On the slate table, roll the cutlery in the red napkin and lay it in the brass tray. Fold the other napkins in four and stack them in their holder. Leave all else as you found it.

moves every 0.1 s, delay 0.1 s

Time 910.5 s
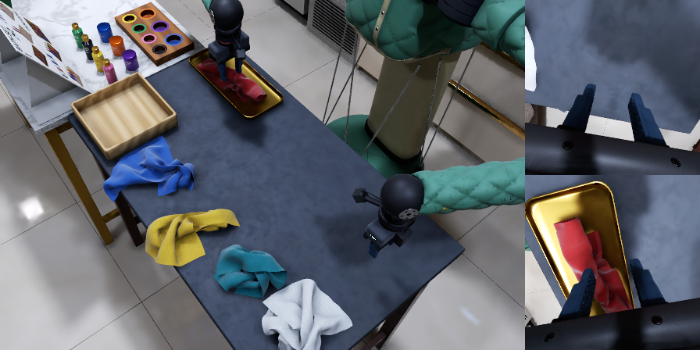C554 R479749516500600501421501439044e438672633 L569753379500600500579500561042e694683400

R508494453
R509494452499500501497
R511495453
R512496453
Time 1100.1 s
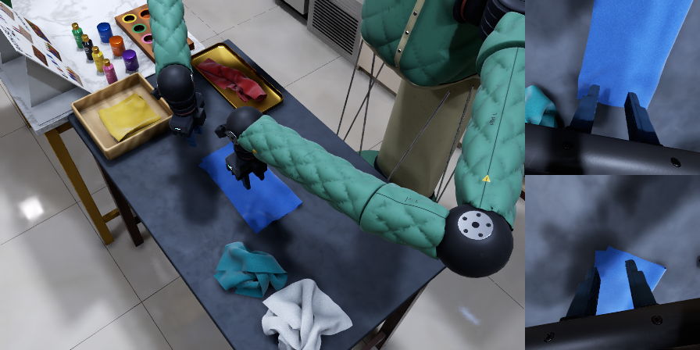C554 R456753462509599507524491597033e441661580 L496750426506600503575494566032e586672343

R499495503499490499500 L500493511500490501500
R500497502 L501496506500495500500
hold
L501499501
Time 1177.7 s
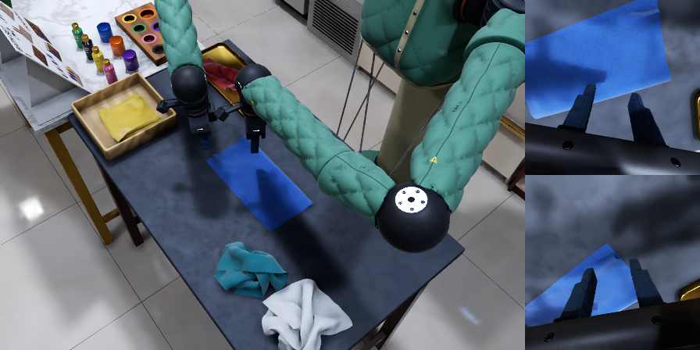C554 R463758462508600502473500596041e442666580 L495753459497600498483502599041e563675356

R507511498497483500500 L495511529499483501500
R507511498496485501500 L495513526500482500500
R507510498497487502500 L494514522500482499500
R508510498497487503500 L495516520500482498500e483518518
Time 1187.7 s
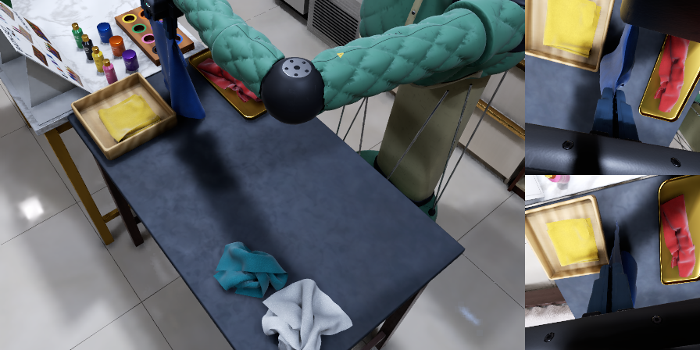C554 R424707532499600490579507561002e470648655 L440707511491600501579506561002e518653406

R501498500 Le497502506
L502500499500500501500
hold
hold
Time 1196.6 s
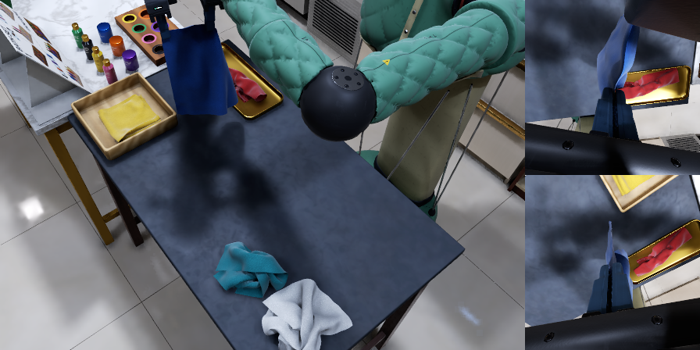C554 R446687484507600503464500593002e448635607 L471687493494600498465500594003e534637384

R511501491499490500500 L507501500499490500500
R508500494499493500500 L505500501500493500500
hold
L502499500
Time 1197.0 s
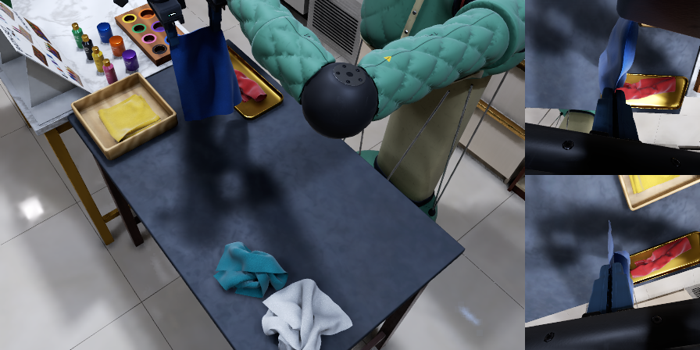C554 R449688480507600503452500588002e447635605 L473688494495600497452500588003e534636384

hold
hold
hold
hold
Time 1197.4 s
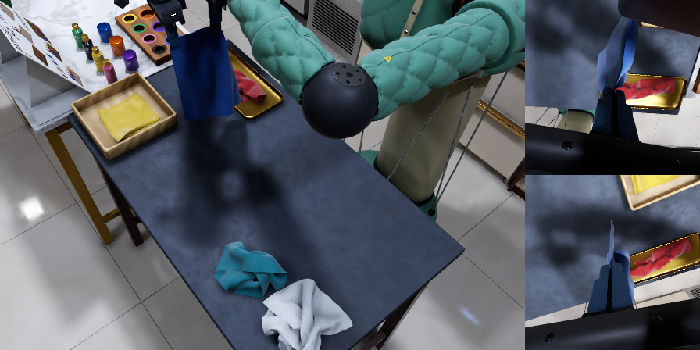C554 R449688480507600503452500588002e447635605 L473688494495600497452500588003e534636384

hold
hold
hold
hold
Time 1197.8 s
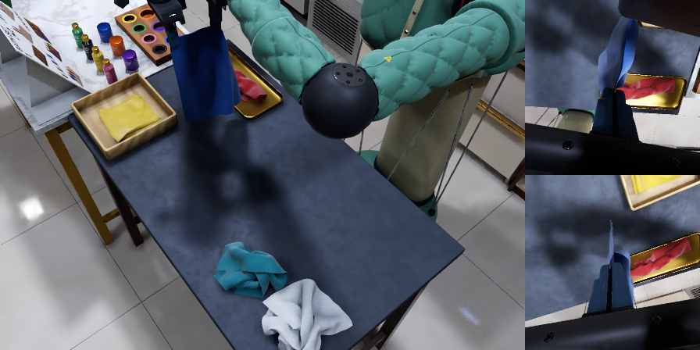C554 R449688480507600503452500588002e447635605 L473688494495600497452500588003e534636384

hold
hold
hold
hold
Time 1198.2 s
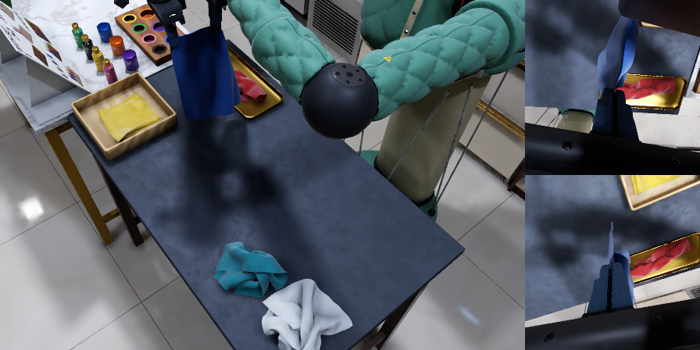C554 R449688480507600503452500588002e447635605 L473688494495600497452500588003e534636384

hold
R502502499500499501500 L502502500500499501500
R503506498 L503506499
R505514496501498500500 L504513498500498500500
R507520494501496500500 L504520496500496500500
R509525490500495500500 L506525494500495500500
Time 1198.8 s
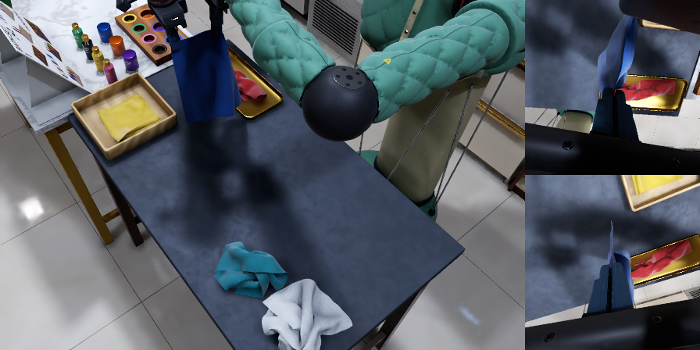C554 R450693479506600504450500587002e446637603 L474693493494600497450500587003e534639383

R512527487499495500500 L509527492500495500500
R516526483500495500500 L513526488500495500500
R520523480500495500500e494510473 L517524484500495500500e511514485
R523520475500495500500 L521521478500495500500
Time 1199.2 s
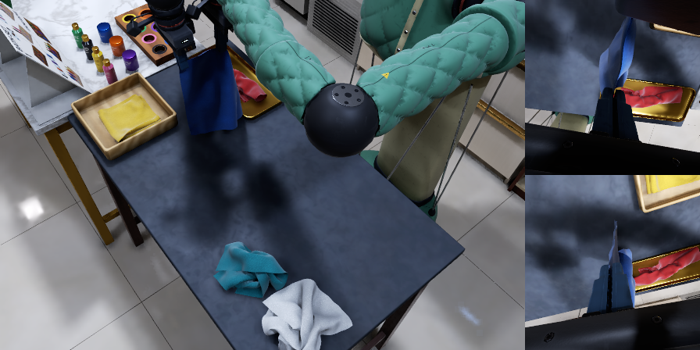C554 R455705474506600505444500583002e444642595 L477704489495600496444500583003e538645378

R525518472500496501500 L523517475500496501500
R526518471 L524517474
R525518471500499500500 L524519473500499500500
R524519472500499500500 L524520473501499500500
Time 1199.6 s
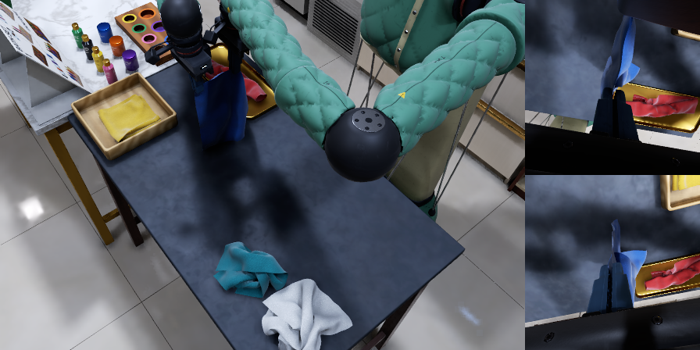C554 R465713462505600505440499580002e442645581 L486713479494600496440500580003e547650368

R524521472501499501500e498510459 L524521472e530516474
R524521472501500502500e500509457 L524521472501500501500e531515473
R524520472502500502500e501511456 L524520473502500502500e533517473
R525522472502500502500e502513455 L525522472502500502500e536518474
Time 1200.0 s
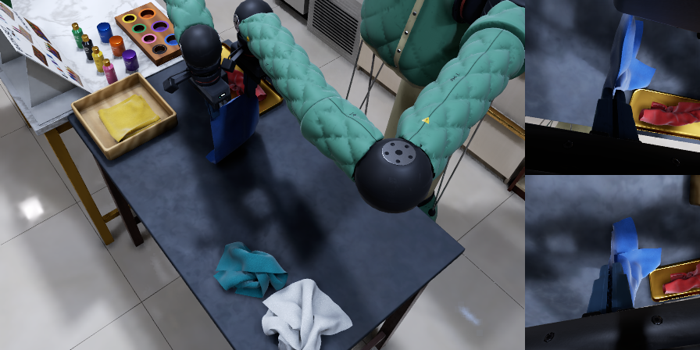C554 R474722450504600507440497580002e442648565 L496722467493600498440498580003e561656357

R524523473502500502500 L524523472502500501500
R523523473502500502500 L523523473502500501500
R523523473502500502500 L523524474503500502500
R523524474502500502500 L522524474503500502500
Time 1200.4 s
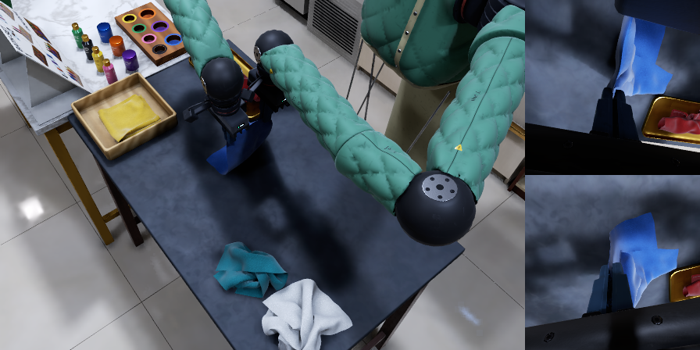C554 R484732438501599510439492579002e444652547 L505732455491600501440494580003e577663347

R522525475502500502500 L522525475503500502500e543516481
R521525476503500502500 L521525475503500503500
R520525477503500503500 L521525476503500503500
R519525478503500503500 L519525478502500502500
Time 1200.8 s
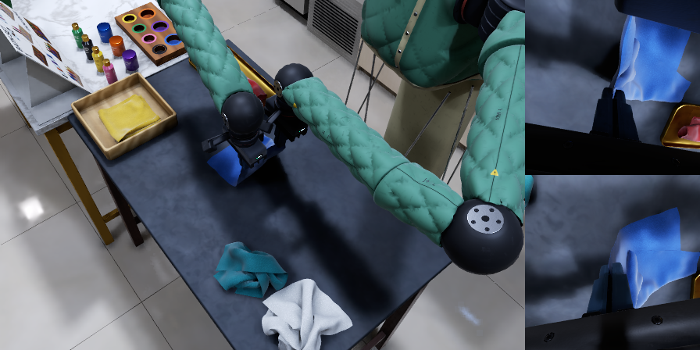C554 R494745426498599515440486579002e448659530 L515745442486599507440486579003e596669339

R517524480502499502500 L517525480502500502500
R516525481502499502500e515515464 L516524481503500502500
R515523482503500503500 L515523482503500503500
R516523482503500503500 L515525482503500503500e535510495
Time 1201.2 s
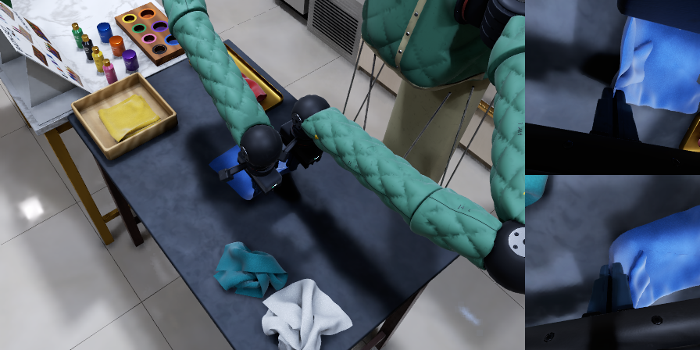C554 R500755418495598519440482578002e454663515 L521754434484598510441482579003e612675336

R515525484503500503500 L515525484503500503500e532508496
R512522486502500502500 L512522487503500502500
R509520489502500502500 L510520489503500502500
R507517492502500502500 L507517491502500502500
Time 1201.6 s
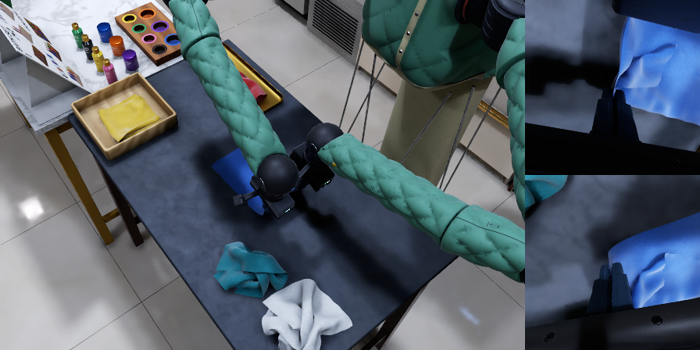C554 R505765411491597524441476577002e460669505 L527765428480597515442476578003e624678334

R507515494502499502500 L506515493502500502500
R504509495 L504510496
R503505498501500501500 L504506498501500501500
R501502500
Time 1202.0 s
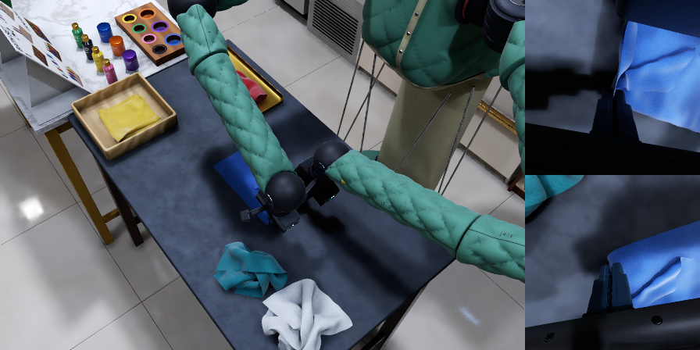C554 R508771408489596526441473576002e463672500 L529771424478596517442473577003e630680334

R501500501
hold
hold
hold
L500499501
